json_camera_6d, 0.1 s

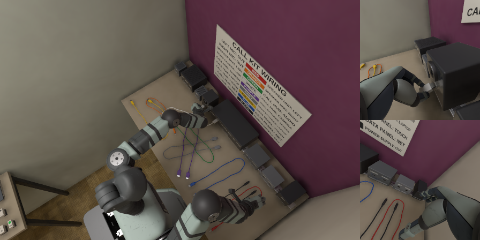R 336 375 1124, 4 22 98, 97 -24 1, 81, tips 13 -10 103, 18 89 104, 3 90 105, -11 90 102. L 138 -82 1528, 50 -4 86, 68 63 -37, 4, tips 11 -27 104, 13 -49 105, 6 -38 52, -9 -37 46. Base. Camera 1411, -9 -42 -91
{"right": {"position": [0.336, 0.375, 1.124], "rotation": [-0.240, -0.946, 0.219, 0.970, -0.243, 0.012], "gripper": 0.081, "thumb": [0.013, -0.010, 0.103], "index": [0.018, 0.089, 0.104], "middle": [0.003, 0.090, 0.105], "ring": [-0.011, 0.090, 0.102]}, "left": {"position": [0.138, -0.082, 1.528], "rotation": [0.534, -0.773, -0.344, 0.680, 0.634, -0.369], "gripper": 0.004, "thumb": [0.011, -0.027, 0.104], "index": [0.013, -0.049, 0.105], "middle": [0.006, -0.038, 0.052], "ring": [-0.009, -0.037, 0.046]}, "base": [0.000, 0.000, 0.000]}

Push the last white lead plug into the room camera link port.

{"right": {"position": [0.336, 0.375, 1.124], "rotation": [-0.240, -0.946, 0.219, 0.970, -0.243, 0.012], "gripper": 0.081, "thumb": [0.013, -0.010, 0.103], "index": [0.018, 0.089, 0.104], "middle": [0.003, 0.090, 0.105], "ring": [-0.011, 0.090, 0.102]}, "left": {"position": [0.133, -0.078, 1.525], "rotation": [0.533, -0.772, -0.345, 0.680, 0.634, -0.369], "gripper": 0.000, "thumb": [0.018, -0.051, 0.094], "index": [0.018, -0.024, 0.093], "middle": [0.006, -0.038, 0.052], "ring": [-0.009, -0.037, 0.046]}, "base": [0.000, 0.000, 0.000]}
